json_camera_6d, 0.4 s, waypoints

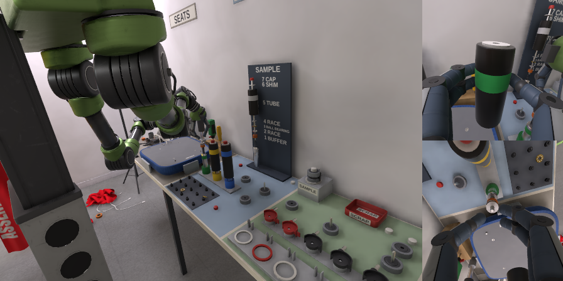R -54 -29 1222, 12 93 34, -90 25 -35, 20, tips 0 -19 145, 12 18 147, -12 18 147. L -164 -133 1304, 92 -23 31, 36 28 -89, 41, tips 0 29 145, 12 -29 146, -12 -29 146. Base. Camera 624, -12 -93 -34
{"right": {"position": [-0.054, -0.029, 1.222], "rotation": [0.410, 0.266, -0.873, -0.904, 0.245, -0.350], "gripper": 0.020, "thumb": [0.000, -0.019, 0.145], "index": [0.012, 0.018, 0.147], "middle": [-0.012, 0.018, 0.147]}, "left": {"position": [-0.164, -0.133, 1.304], "rotation": [-0.119, -0.933, -0.341, 0.363, 0.279, -0.889], "gripper": 0.041, "thumb": [0.000, 0.029, 0.145], "index": [0.012, -0.029, 0.146], "middle": [-0.012, -0.029, 0.146]}, "base": [0.000, 0.000, 0.000]}

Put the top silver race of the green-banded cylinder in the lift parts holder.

{"right": {"position": [-0.050, -0.002, 1.231], "rotation": [0.410, 0.266, -0.872, -0.904, 0.246, -0.350], "gripper": 0.020, "thumb": [0.000, -0.019, 0.146], "index": [0.012, 0.018, 0.147], "middle": [-0.012, 0.018, 0.147]}, "left": {"position": [-0.164, -0.133, 1.303], "rotation": [-0.119, -0.932, -0.341, 0.363, 0.279, -0.889], "gripper": 0.027, "thumb": [0.000, -0.007, 0.129], "index": [0.012, 0.005, 0.132], "middle": [-0.012, 0.005, 0.131]}, "base": [0.000, 0.000, 0.000]}
